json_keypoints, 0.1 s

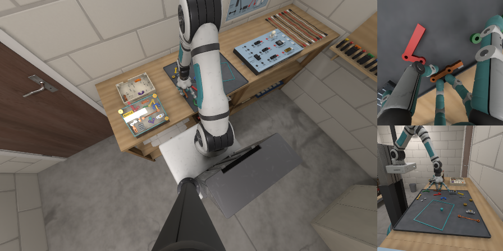R 513 -119 25, 0 0 -100, 2 100 0, 23, tips 0 -20 146, 111 -36 131, 12 16 147, -12 15 146, -113 -37 129. Base. Camera -9 157 825, 31 -19 -93, -51 -86 0
{"arm": {"points": [512.6, -119.5, 145.5, 512.2, -140.9, 25.5, 512.9, -98.0, 25.5], "thumb": [0.0, -19.6, 146.3], "index": [111.2, -36.4, 130.6], "middle": [11.6, 15.7, 146.6], "ring": [-11.5, 15.3, 146.1], "little": [-112.5, -36.5, 129.1]}, "base": [0.0, 0.0, 0.000]}

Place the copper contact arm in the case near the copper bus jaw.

{"arm": {"points": [511.9, -121.7, 142.7, 511.5, -143.3, 22.7, 512.3, -100.1, 22.7], "thumb": [0.0, -19.7, 146.3], "index": [113.1, -37.0, 128.7], "middle": [11.7, 16.1, 146.7], "ring": [-11.7, 15.3, 146.1], "little": [-112.6, -36.5, 129.0]}, "base": [0.0, -0.1, 0.000]}
